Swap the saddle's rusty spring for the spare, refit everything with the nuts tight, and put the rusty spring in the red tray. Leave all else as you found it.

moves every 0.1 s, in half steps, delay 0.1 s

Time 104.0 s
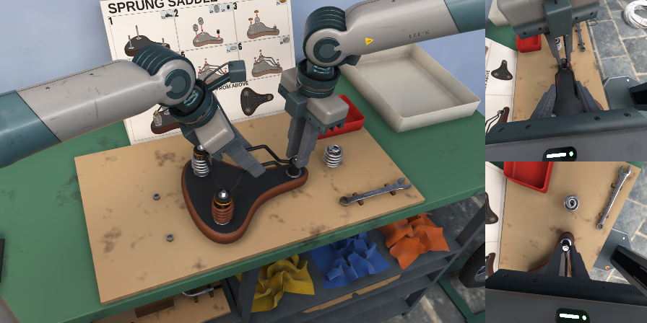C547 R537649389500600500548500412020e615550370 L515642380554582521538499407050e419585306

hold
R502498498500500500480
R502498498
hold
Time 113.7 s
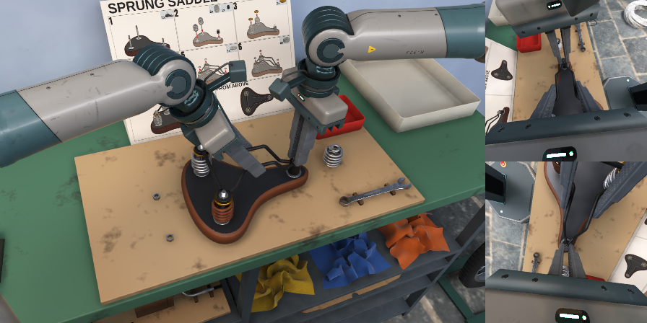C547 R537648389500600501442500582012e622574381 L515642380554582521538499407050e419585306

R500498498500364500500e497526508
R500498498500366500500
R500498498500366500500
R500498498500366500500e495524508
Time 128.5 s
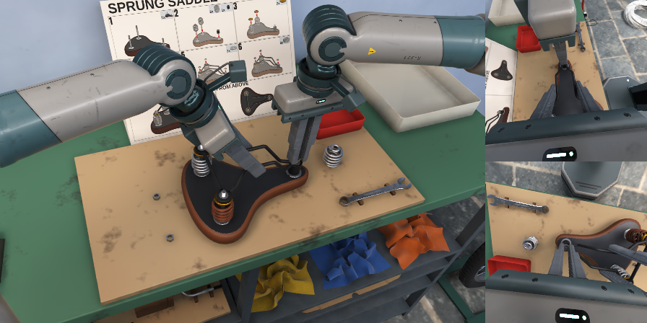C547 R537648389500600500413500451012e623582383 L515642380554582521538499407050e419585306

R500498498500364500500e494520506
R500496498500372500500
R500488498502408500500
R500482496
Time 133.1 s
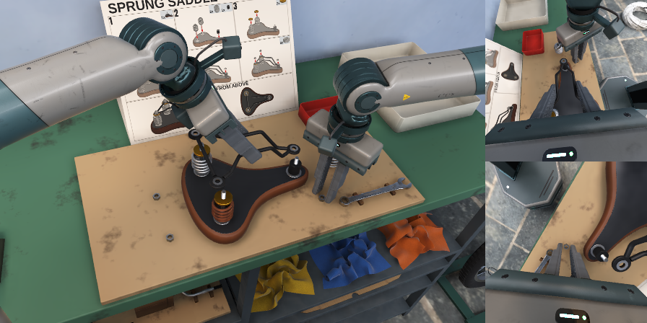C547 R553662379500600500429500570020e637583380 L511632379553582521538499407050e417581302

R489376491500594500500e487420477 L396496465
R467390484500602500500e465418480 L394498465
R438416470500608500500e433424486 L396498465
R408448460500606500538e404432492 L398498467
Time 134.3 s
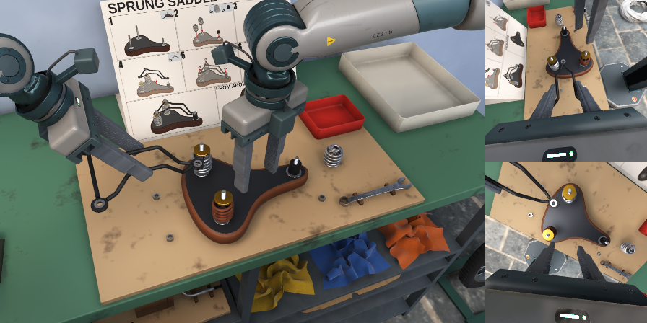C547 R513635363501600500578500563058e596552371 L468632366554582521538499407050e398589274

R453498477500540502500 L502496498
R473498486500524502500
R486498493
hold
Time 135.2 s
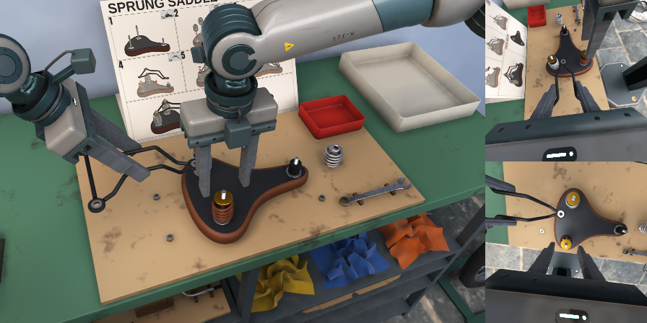C547 R502635358500600500593500537058e585549367 L467632366554582521538499407050e398589274

hold
hold
R504498498 L504496500
hold
hold
L504496498
R504498498
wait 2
R502516500
R502534500
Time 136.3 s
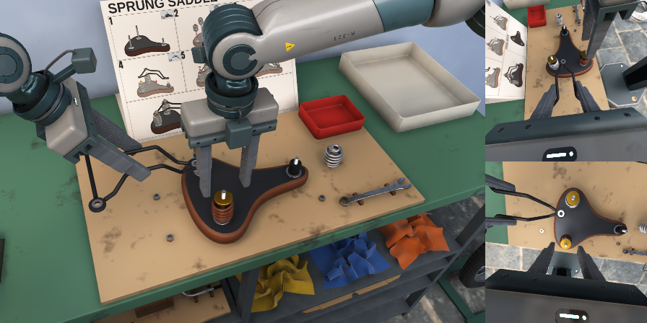C547 R502635358500600500593500537058e585549367 L467632366554582521538499407050e398589274

R502554498e485522511
R504564498
R502566498
R502562498
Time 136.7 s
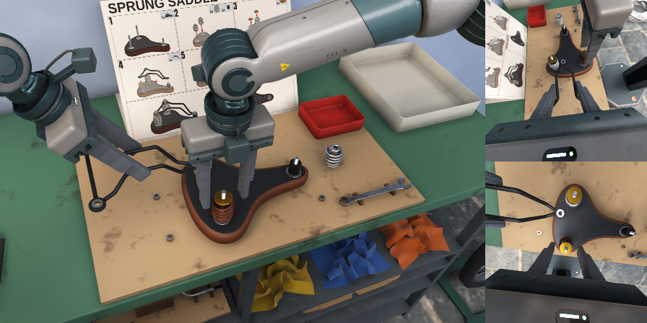C547 R502645359500600500593500537058e583552369 L467632366554582521538499407050e398589274

R502550500
R502534500
R504518500
hold
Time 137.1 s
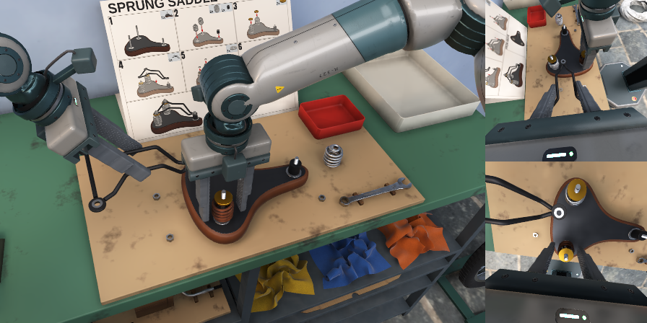C547 R502653359500600500593500537058e581556371 L467632366554582521538499407050e398589274

hold
R502498498
R502498498500500500460
R502498498500500500460
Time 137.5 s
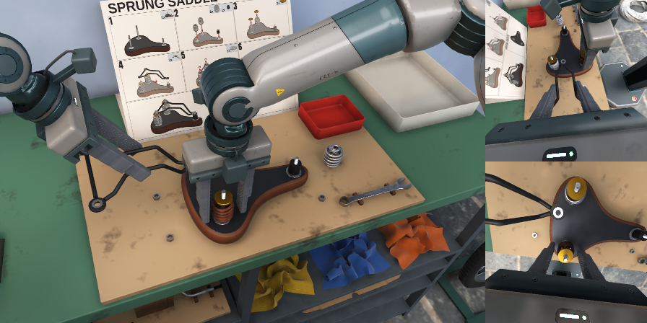C547 R502654359500600500593500537039e581556371 L467632366554582521538499407050e398589274

R502498498500500500461
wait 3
R502476498
R502452498
R502426500
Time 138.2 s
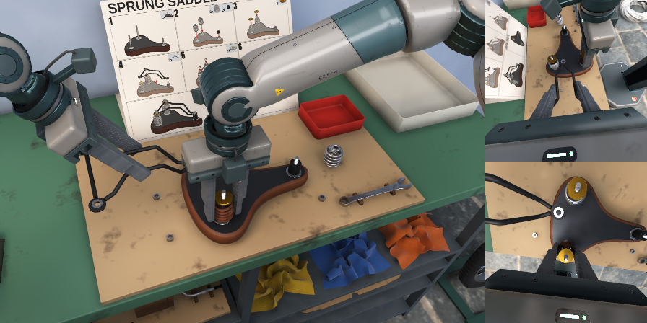C547 R502653358501600500593500537039e581556371 L467632366554582521538499407050e398589274

R504414500
R504408498
R510410499
R534426502
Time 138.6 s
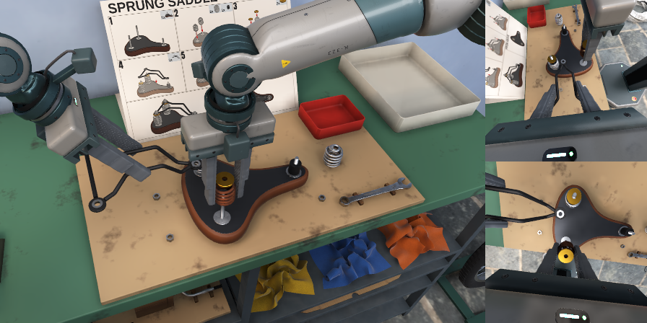C547 R502640359500600500593500537039e584551368 L467632366554582521538499407050e398589274

R566448506e564474496
R594472510
R610490511
R614506511
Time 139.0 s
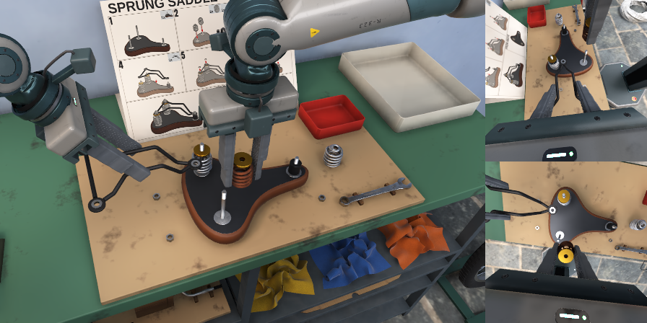C547 R511630360500600500593500537039e594545367 L467632366554582521538499407050e398589274

R608522511
R590548508
R568574504
R540594503e516542525
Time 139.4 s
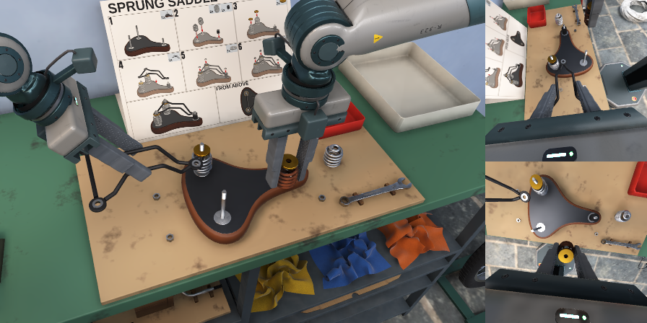C547 R529633362500600500593500537039e612547369 L467631366554582521538499407050e398589274

R520602501e492544528
R506596498e480542525
R502584496
R502566498
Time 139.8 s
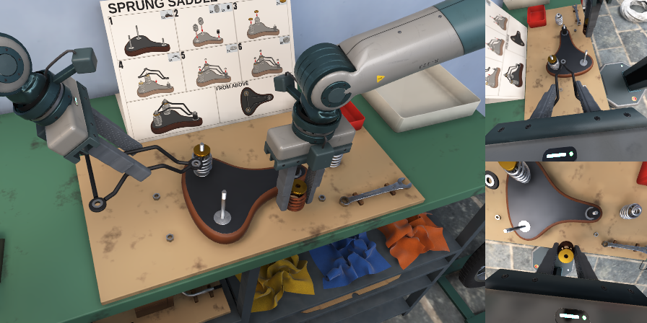C547 R534652362501600499593500537039e612556374 L467632366554582521538499407050e398589274

R502550498
R502536498
R502528498
hold
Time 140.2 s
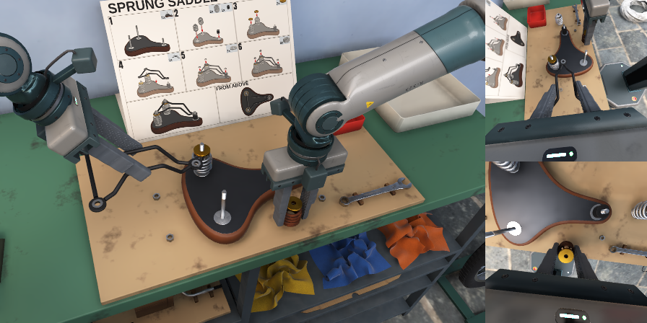C547 R534661362501600500593500537039e610559376 L467632366554582521538499407050e398589274

R502506498
hold
hold
hold
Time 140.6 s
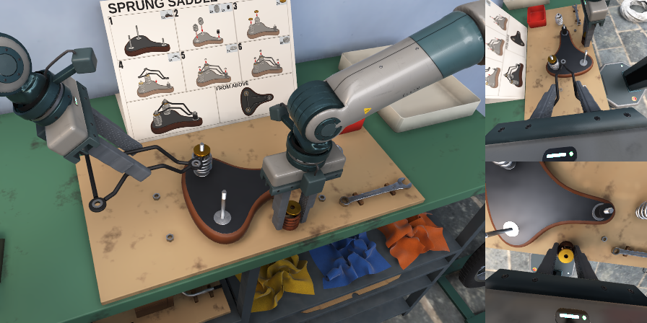C547 R534663362500600500593500537039e610561376 L467632366554582521538499407050e398589274

R502498498500500500519
hold
hold
hold
R502488500
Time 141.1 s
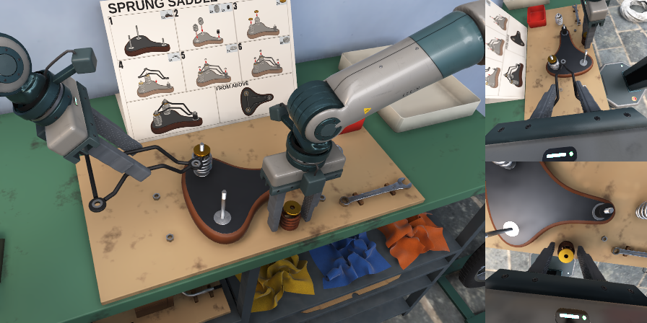C547 R534663362500600500593500537058e610561376 L467632366554582521538499407050e398589274

R502468500
R502436500
R504406502
R517402519e540460476
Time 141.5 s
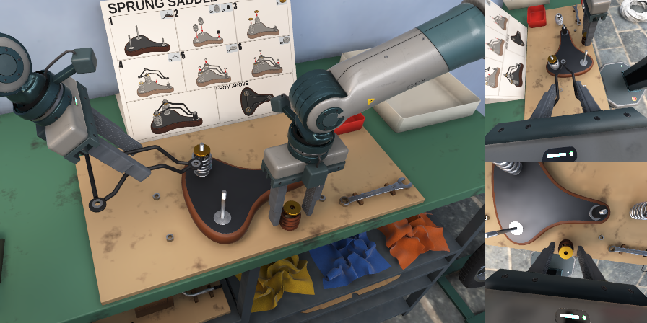C547 R534656362500600500593500537058e611558375 L467632366554582521538499407050e398589274

R537422550
R555454582
R566480600
R571494607
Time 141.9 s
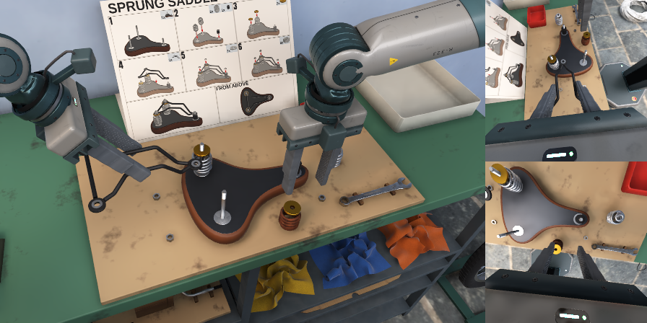C547 R540644371500600500593500537058e620554372 L467631366554582521538499407050e398589274

R571498609
R569498607e556530502
R568498603
R562506592
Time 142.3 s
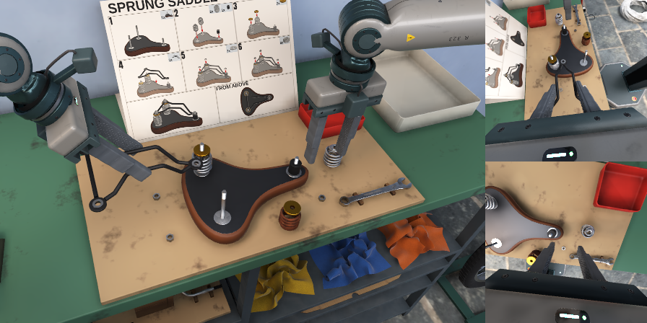C547 R552644390500600499593500537058e633560373 L467632366553582521538499407050e398589274

R551518575
R537528552
R520530527
R507524508
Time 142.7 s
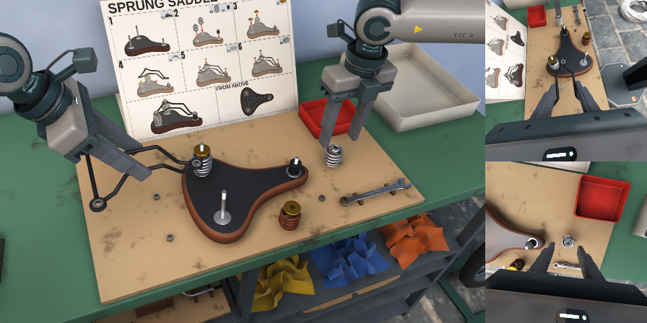C547 R560647403500600499593500537058e638565373 L468632366553582521538499407050e398589274

hold
hold
hold
hold
hold
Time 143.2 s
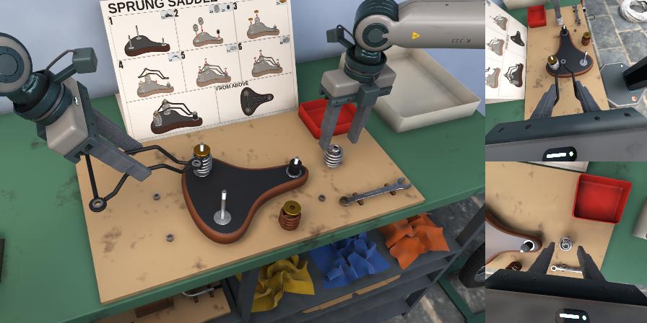C547 R560650403500600500593500537058e639567374 L467632366553582521538499407050e398589274

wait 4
R500498498
hold
hold
R500516500
R500534500
R502554500
R502560498e491526513
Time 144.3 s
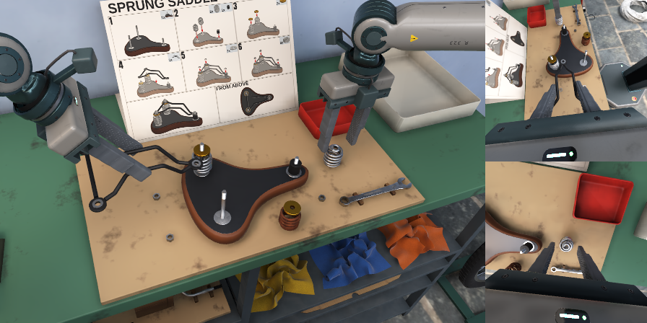C547 R560652404500600500593500537058e638568375 L467631366553582521538499407050e398589274

R502554498e491522511
R502540498
R500522498
hold
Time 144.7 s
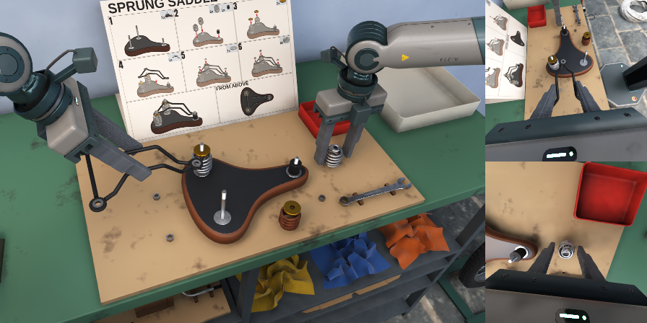C547 R560662404501600500593500537058e638572376 L467632366553582521538499407050e398589274

hold
R502500498
R502500498500500500478
hold
hold
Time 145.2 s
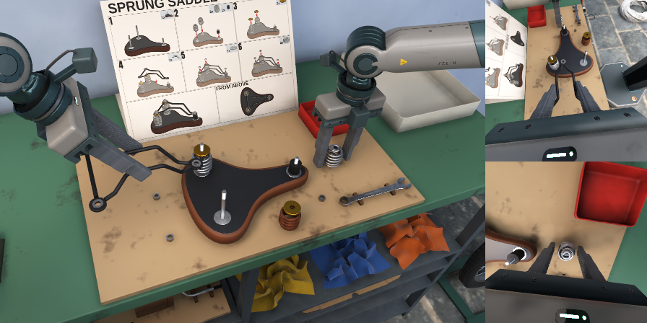C547 R560663404500600500593500537058e638572377 L467632366553582521538499407050e398589274

hold
hold
R500498498500500500496
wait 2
R502472498
R502444498
R502406500
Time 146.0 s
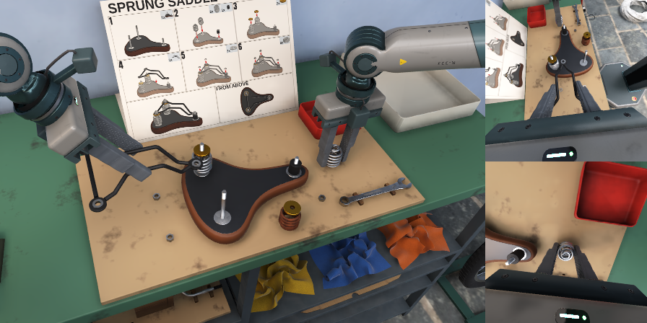C547 R560663404501600499593500537040e637572377 L467632366553582521538499407050e398589274

R498382498
R491368489e491442477
R475374476500500500500e477438478
R447406454e455444485
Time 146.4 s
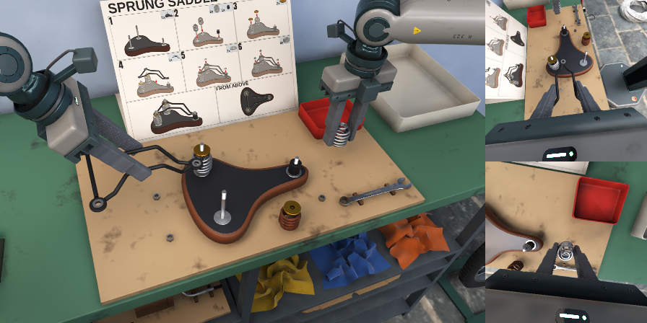C547 R560645403500600500593500537040e639565373 L468631366553582521538499407050e398589274

R420444433e432456496
R401474419e416464501
R393490413
R392496411
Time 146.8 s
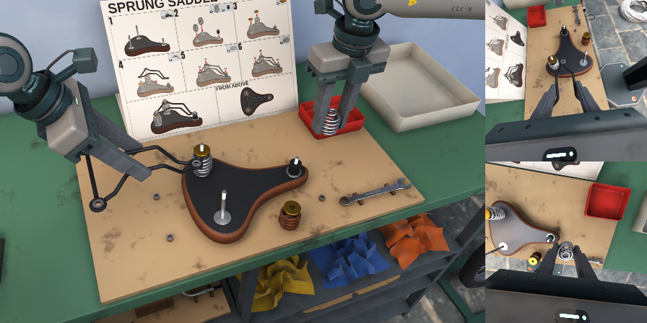C547 R548632394501600500593499537040e629555371 L467631366553582521538499407050e398589274

R394498411
R394500411
R394500411e392478489
R393500413
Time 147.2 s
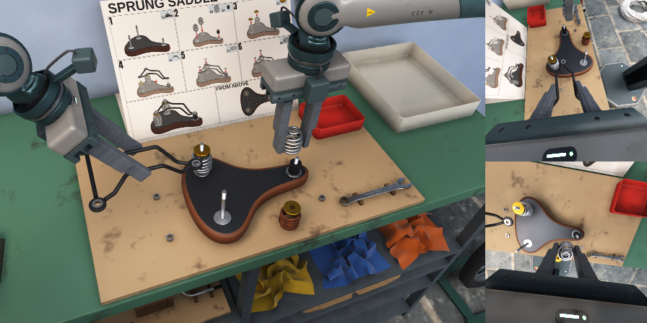C547 R529632379501600500593499537040e612551371 L467632366553582521538499407050e398589274

R395498415
R407498422
R422500435
R445502452
